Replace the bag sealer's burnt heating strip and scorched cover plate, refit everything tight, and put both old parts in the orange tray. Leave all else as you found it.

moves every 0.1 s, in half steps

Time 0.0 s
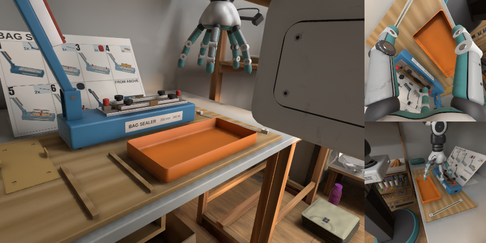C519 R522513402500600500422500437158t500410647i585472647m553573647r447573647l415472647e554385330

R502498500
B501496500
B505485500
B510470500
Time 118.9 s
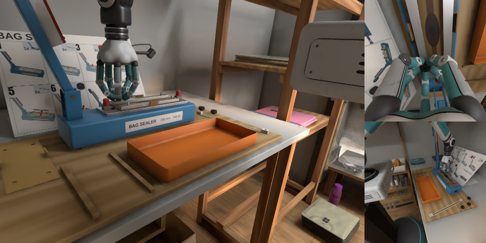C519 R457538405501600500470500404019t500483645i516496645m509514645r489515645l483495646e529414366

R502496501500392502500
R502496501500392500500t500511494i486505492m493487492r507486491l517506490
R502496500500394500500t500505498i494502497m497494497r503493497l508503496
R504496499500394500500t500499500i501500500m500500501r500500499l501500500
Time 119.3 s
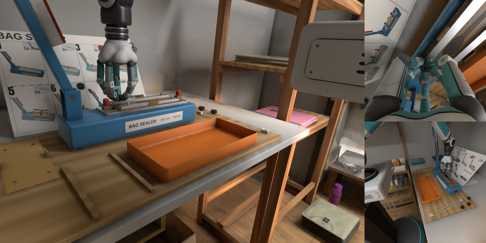C519 R457538405500600500547500412019t500482646i516495646m509514645r489515646l483495646e529414366

R504496499500420500500m500501500r500501500l499500500
R504496499500464500500m501501499r500501499
R504498499500518500500t500500499i500500499l500500499
R504498499500568502500t500499499i501499499m502501499r499501499l499500499
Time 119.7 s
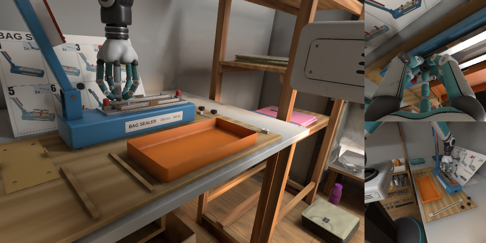C519 R457538405500600500570500429023t500480646i518495646m510516645r489516645l481494647e529414366

R502496500500598502500t500495499i506498499m503504500r496504500l494498499
R502496500500608500500t500494501i508498501m504505502r495505501l493498500
R502498500500608500500i506498501r497504501l494498500
R504500499500606500500r499502501l498499501
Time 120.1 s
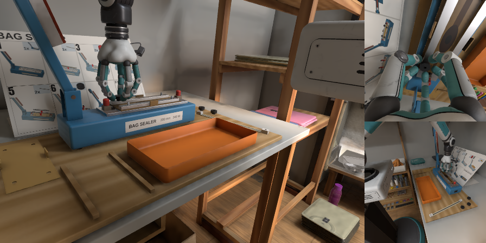C519 R457538405500600500503500400034t500475646i524493646m514520646r485520646l475492646e529414365

R504498499500606500500
R502498501500608500500m501501500
R502498501500608500500
R504498499500606500500
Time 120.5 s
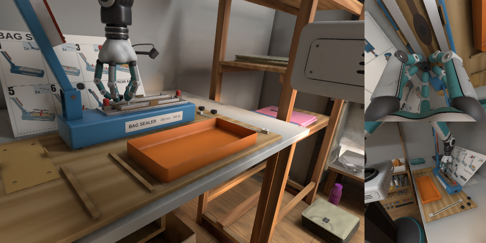C519 R457538405500600500431500428035t500474647i525492646m515521647r485521646l475492647e529414366

R504498499500606500500
R502498500500606500500
R502498500500606500500
R502498500500606500500
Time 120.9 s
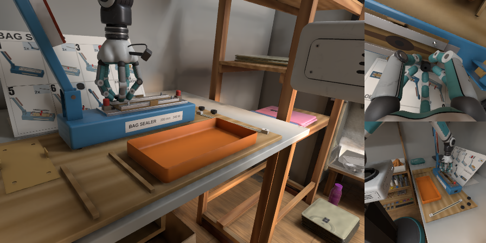C519 R457538405500600500400500498036t500474647i525492646m515521647r485521646l475492647e529414366

R504496499500608500500
R504496499500608500500
R502498500500606500500
R502498500500606500500
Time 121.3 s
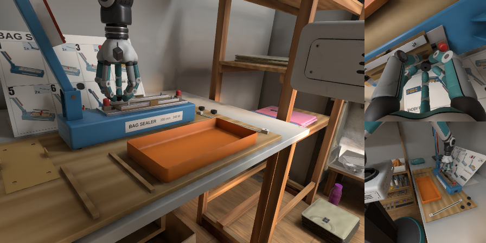C519 R457538405501600500428501569036t500474647i525492646m515521647r485521646l475492647e529414366

R502498501500606502500
R504498501500606502500
R504498499500606500500
R504498499500608500500
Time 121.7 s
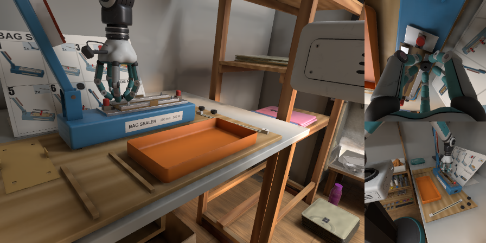C519 R457538405500600500498500600036t500474647i525492646m515521647r485521646l475492647e529414366

R502498500500608500500
R502498500500606500500
R502498500500606500500
R504498499500606500500t500503500i498500501m498497500r501498500l503501500
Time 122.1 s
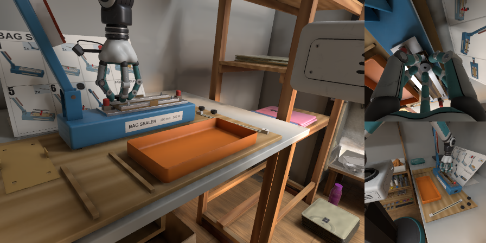C519 R457538405500600500570500572036t500474647i525492646m515521647r485521646l475492647e529414366

R504498499500606500500t500505500i495502501m497496500r504495500l505502500
R504496499502590500500i492503500m497496500r505492500
R502496500502550500500t500505500i495502500m497496500r503496500l505502500
R502498500500516500500t500505500i494502500m497496500r503496500l505502500
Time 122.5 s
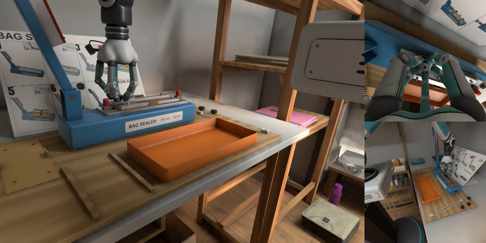C519 R457538405500600500598500519025t500479647i519494647m512517647r489515647l480494647e529414365

Rt500501499i498501499m499498499r501498499l502501499
Rt500505497i491503495m495493495r506492495l509502495
R504498499500484500500t500510494i485505490m491488491r510487491l515504491
R504498499500442500500t500512494i484505490m491487491r510487491l516505491
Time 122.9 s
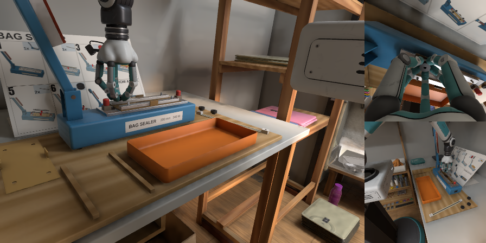C519 R457538405500600500597500522019t500481646i517495646m510515645r490513646l483494646e529414366

R502496500500408502500t500510494i485504491m493489493r509489492l513506492
R502496500500394502500t500509495
R504496499500392500500i486503492m494489493r508489492l512506493
R504496499500392500500l511505493
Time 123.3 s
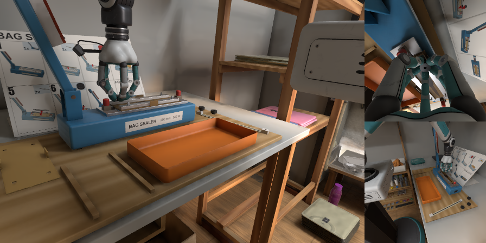C519 R457538405500600500558500581019t500482645i517495646m509515645r491513645l484494645e529414366

R504496499500392500500m495489494r507489493
R504496499500392500500
R504496499500392500500
R504496499500392500500
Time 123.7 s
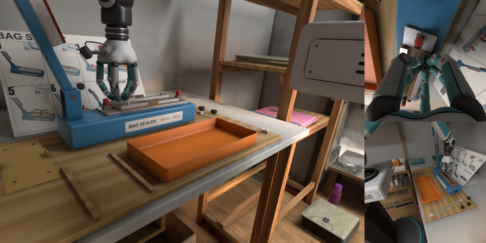C519 R457538405500600500482500598019t500482645i517495646m510514645r491513645l484494645e529414366

R504496499500392500500
R504496499500392498500
R504496499500392498500
R504496499500392500500t500508496i485502492l510505494
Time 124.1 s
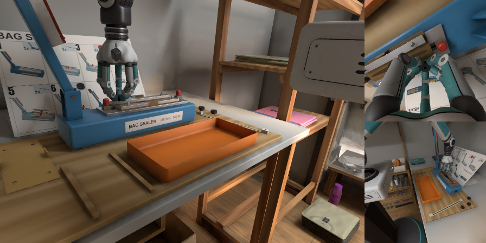C519 R457538405500600500417500556019t500482645i517495646m510515645r490513646l484494645e529414366

R504496499500392500500
R506496499500392500500
R506496499500390500500
R506496501500392500500
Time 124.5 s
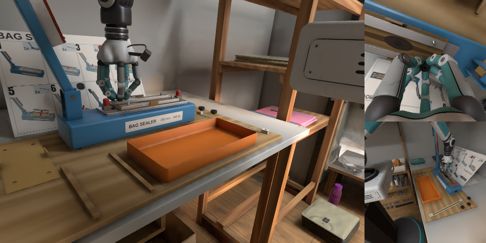C519 R457538405500600500402500480019t500482645i516495646m510514645r490514646l483495645e529414365

R504496501500392498500
R504496501500392498500
R504496501500392500500
R504496501500392502500
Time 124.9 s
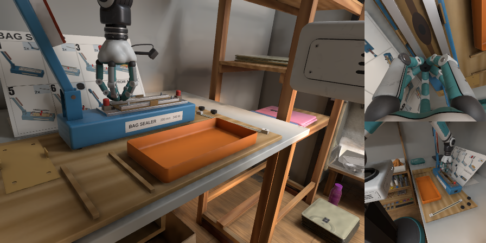C519 R457538405500600500446500416019t500482646i516495646m510514645r490513646l483495645e529414366

R504496501500392500500
R504496501500392500500t500506497i491502495m497493496r505492495l507504496
R504496501500392500500t500501499i498500499m499498499r501498499l502501499
R504496501500402502500t500499500i501500500m500501500r500501500l499500500
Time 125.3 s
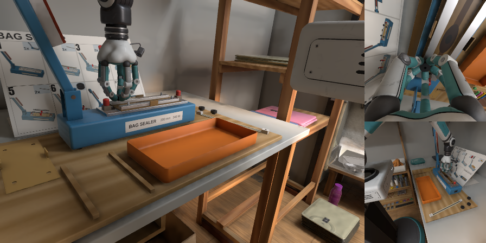C519 R457538405500600500522500402020t500481646i517495646m510515646r490514646l483494646e529414366

R504496501500440500500m501501500
R504496501500490500500t500499500i501499500r500501500
R502498501500546500500m501500500l500500499
R504498499500588500500t500496500i504498500m502502500r499503499l497499499
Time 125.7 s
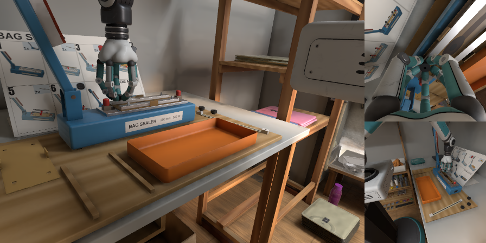C519 R457538405500600500534500406023t500480646i518494646m511516646r489516646l481494646e529414366

R504498499502606500500t500495500i506498500m503504500r496505499l495498500
R502498500502608500500m503504501r494506500l493498501
R502498500500608500500m503503501l496499501
R502498500500608500500t500499501i502499501r498502501
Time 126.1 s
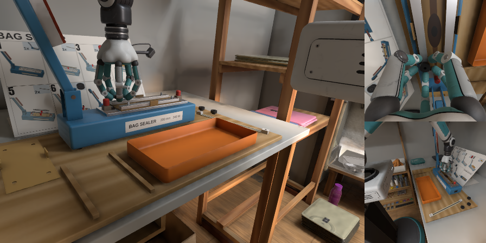C519 R457538405501600500457500410034t500475646i523492646m514520646r484521646l475492646e529414366

R502498501500608500500
R502498500500608502500m501501500r501499500
R504496499500608502500r501499500
R504496499500608500500
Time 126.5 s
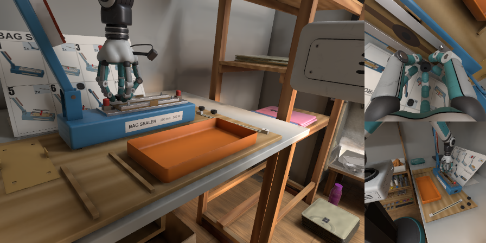C519 R457538405500600500405500468036t500474647i525492647m515521647r484521646l475492646e529414366

R502498500500608500500
R502498500500608500500
R502498500500606500500
R504498501500606500500
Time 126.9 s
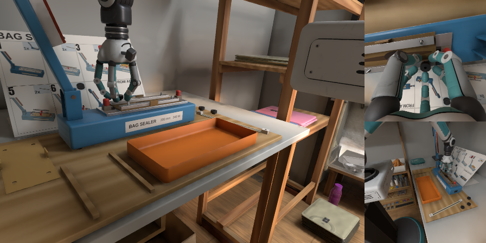C519 R457538405500600500411500545036t500474647i525492647m515521646r485521646l475492646e529414366

R504498499500608500500
R504498499500608500500
R502498500500608500500
R502498500500608500500
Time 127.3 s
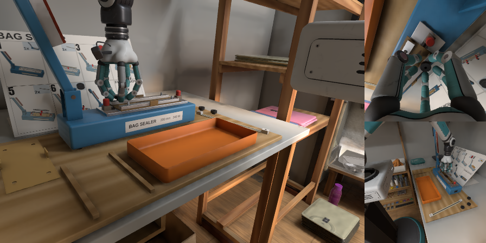C519 R457538405500600500469500595036t500474647i525492647m515521646r485521646l475492646e529414366

R502498500500608502500
R504498499500608502500
R504496501500608500500
R504496501500608500500
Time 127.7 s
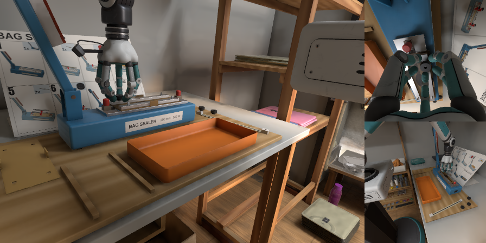C519 R457538405500600500547500588036t500474647i525492647m515521646r485521646l475492646e529414366

R502498500500608500500
R502498500500608500500
R502498500500608500500t500502500i498501500m499499500r500499500l501500500
R504498499500608500500t500505500i495502500m497496500r503496500l504501500
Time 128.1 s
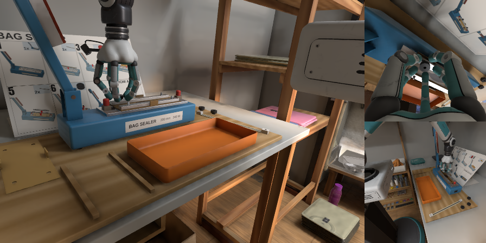C519 R457538405500600500596500528035t500475647i524492647m515521646r485521646l475492646e529414366

R504498499500604500500t500506500i495502500m495494500r505494500l507502500
R502498500502572500500t500506500i494502500m497496500r503496500l509503500
R502498500502526500500t500505500i494502500m497496500r503496500l504501500
R504498499500470500500t500502500i497501500l501500500
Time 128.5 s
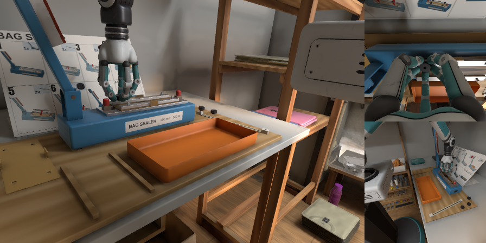C519 R457538405500600500597500478023t500481647i518494647m512516647r488516647l481494647e529414365

R504498501500422500500t500503498i495502497m497496498r503496498l504501498
R504498499500398500500t500507496i491502494m495492495r505493495l509503495
R504498499500392500500t500508495i490502493m494492494r507492494l511505493
R504496499498392500500t500509495i489502494m494491494r507492494l512505493
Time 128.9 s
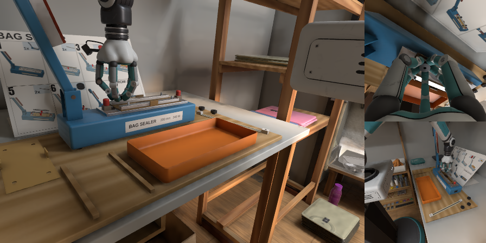C519 R457538405500600500591500542019t500482646i517495646m510514646r489514646l482494646e529414366

R504496499498392500500t500510495i488503494m493491494r507491494l513505493
R504496499500392500500t500510495i487503493m492491493l513505493
R504496499500392500500
R504496499500392500500i487502493r507491494
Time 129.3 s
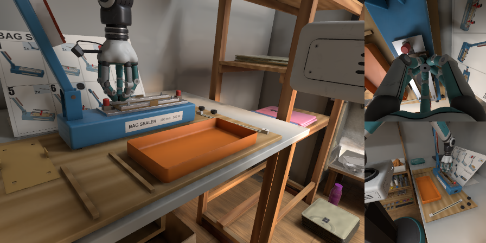C519 R457538405500600500533500594018t500483646i517495646m510513645r490514645l483495646e529414366

R504496499500392500500l513504493
R504496499500392500500
R504496501498392500500
R504496501498392500500
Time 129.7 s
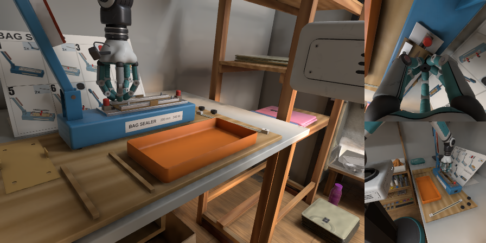C519 R457538405500600500456500590018t500483646i517495646m510514645r490514645l483495646e529414366

R504496501500392500500
R504496501500392500500
R504496501500392500500i486501493
R504496501500392500500
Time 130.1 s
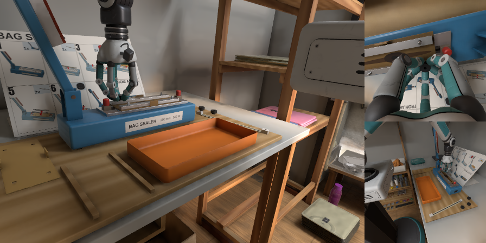C519 R457538405500600500405500531018t500483646i517495646m510514645r490514645l483495646e529414366

R504496501500392500500
R504496501500392500500
R504496501500392500500
R504496501500392500500
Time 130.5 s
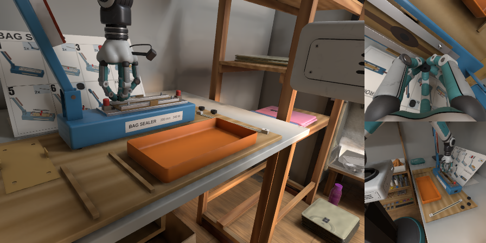C519 R457538405501600500411500454018t500483646i517495646m510514645r490514645l483495646e529414366

R504496501500392500500
R504494501500392502500
R504496501500392502500t500509495i487500493m491491493r508490493
R504496501500392500500i488501494m492491494l513503493
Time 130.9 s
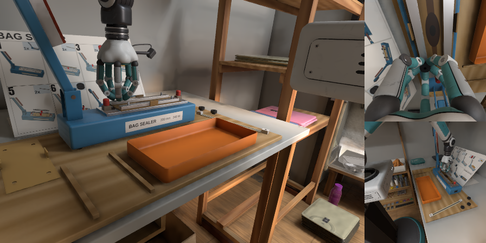C519 R457538405500600500471500404018t500483646i516496646m510514645r490514646l482495646e529414366

R504496501500392500500t500504498i494500497m496496497r504495497l506502497
R502496501500392500500t500499500i501500500m501500500r501500500l501500500
R504496499500414500500r500501500l499500500
R504496499500456500500m501500500r500501500
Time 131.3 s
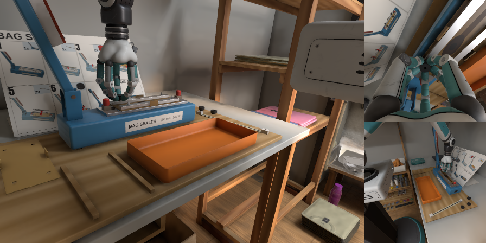C519 R457538405500600500543500410021t500481646i518496646m511515646r489515646l481494646e529414366

Rt500499500i500499500m501501500
Ri501499500r500501500l499500500
Rt500494499i505498500m503504500r497505499l495499499
Rt500494500i506497500m503505501r496506500l493498500
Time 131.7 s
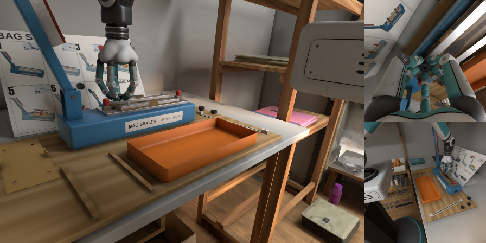C519 R457538405500600500547500412027t500478646i520494646m512517646r487518646l478493646e529414366

Rm503504501r497505500l495498500
Rm502503501r499502501l498499501
R502498500500524500500
R502498500500566500500t500499500m501501500
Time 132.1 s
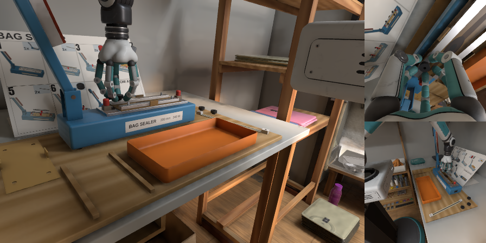C519 R457538405500600500536500407035t500475646i524492646m515520647r485521646l475492647e529414366

R502498500500596500500
R502498500500608500500
R502498501500608500500
R504496501502608500500
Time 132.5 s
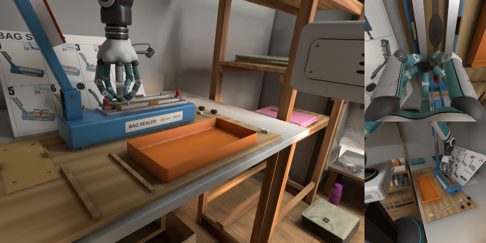C519 R457538405500600500459500409036t500474646i524492646m515521646r485521647l475492647e529414366

R504496499502608500500
R501498498500608500500
R502498500500608500500
R502498501500608500500
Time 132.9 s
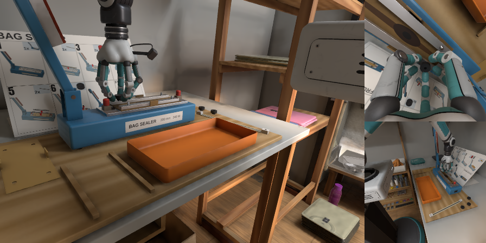C519 R457538405501600500406501465036t500474646i524492646m515521646r485521647l475492647e529414366

R504498499500608502500
R504498499500608500500
R502496500500608500500
R502498500500608500500
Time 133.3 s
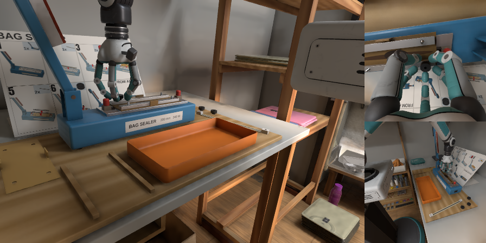C519 R457538405500600500410500543036t500474646i524492646m515521646r485521647l475492647e529414366

R504498499500608500500
R504498501500608500500
R502498501500608500500
R502498500500608500500
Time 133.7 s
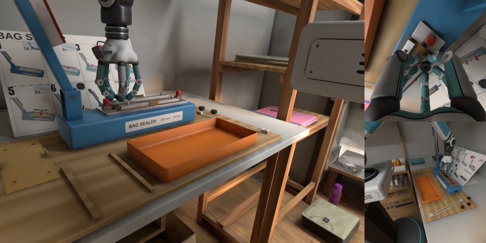C519 R457538405500600499468501595036t500474646i524492646m515521646r485521647l475492647e529414366

R504498499500608500500
R504496499502608501500
R502496500502608501500
R502498500500608500500
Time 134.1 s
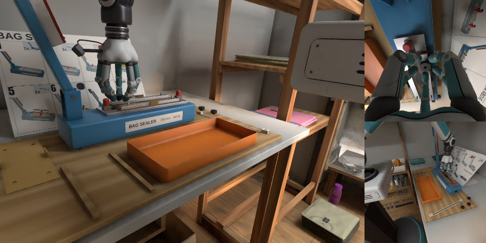C519 R457538405500600500545500589036t500474646i524492646m515521646r485521647l475492647e529414365

R502498500500608500500
R504498499500608500500t500503500i498501500m498498500r502497500l503501500
R504498499500606500500t500506500i495502500m497496500r503496500l505501500
R504498499500590500500t500509500i491503500r503496500
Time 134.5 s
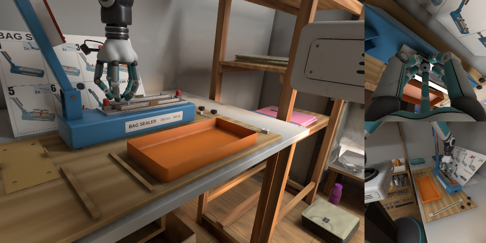C519 R457538405500600500595500532029t500478646i522493646m513519647r487518647l478493647e529414366

R502498500500550502500t500505500i496501500m497496500r503496500l505502500
R502498500500500502500t500505500i495501500m497496500r503496500l505502500
R504498501500444500500t500499500i499500500m497496500r503496500l505502500
R504498501500408500500t500504498i494502497m497496497r503496497l505501497
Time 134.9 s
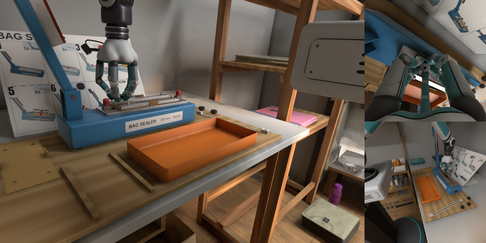C519 R457538405500600500590500544022t500480647i518494647m511515647r489515647l482494648e529414366

R504498499500394500500t500508495i489503494m495492494r506492494l510504493
R504498499500392500500t500512494i485504491m493489492r508490492l513506491
R504496499500392500500
R504494499500392500500
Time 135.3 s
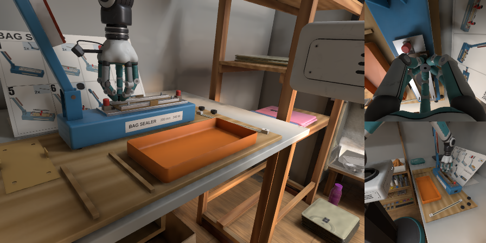C519 R457538405500600500532500595019t500483646i517495646m510515646r490514645l483494646e529414366

R504494499500392500500
R504494499500392500500
R504496501500392500500
R504496501500392500500
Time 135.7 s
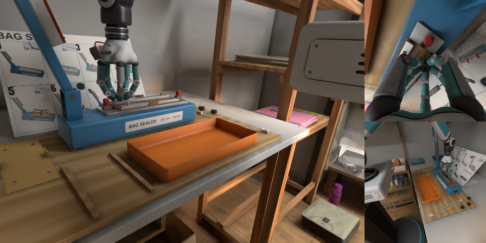C519 R457538405500600500454500589019t500483646i517496646m510515646r491514645l483494645e529414366

R504494501500392500500
R504494499500392500500
R504496499500392500500
R504496501500392500500i485502492m494488493r506490493l511505494
